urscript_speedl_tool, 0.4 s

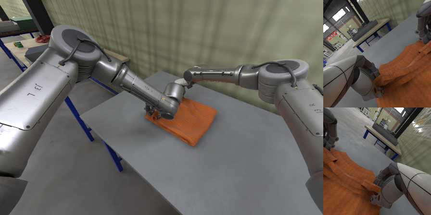R 100 520 678, -2 100 2, -77 -3 64, 31, tips 15 27 134, 25 74 135, 7 74 135, -12 74 131. L -31 520 517, -3 100 2, 77 4 -64, 29, tips 15 -28 134, 25 -73 135, 6 -73 135, -11 -74 131. Base. Head 0 42. Camera 1363, 0 67 74, 100 0 0

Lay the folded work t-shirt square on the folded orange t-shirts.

speedl(in_tool([0.000, 0.024, -0.007, -0.26, 0.02, 0.00]), a=5) # right
rq_move(180) # right
set_thumb([0.000, 0.000, 0.000]) # right
set_index([0.000, 0.000, 0.000]) # right
set_middle([0.000, 0.000, 0.000]) # right
set_ring([0.000, 0.000, 0.000]) # right
speedl(in_tool([0.000, -0.023, -0.005, 0.25, -0.01, 0.00]), a=5) # left
rq_move(183) # left
set_thumb([0.000, 0.000, 0.000]) # left
set_index([0.000, 0.000, 0.000]) # left
set_middle([0.000, 0.000, 0.000]) # left
set_ring([0.000, 0.000, 0.000]) # left
set_base([0.000, 0.000, 0.000])
set_head([0.00, 0.00])
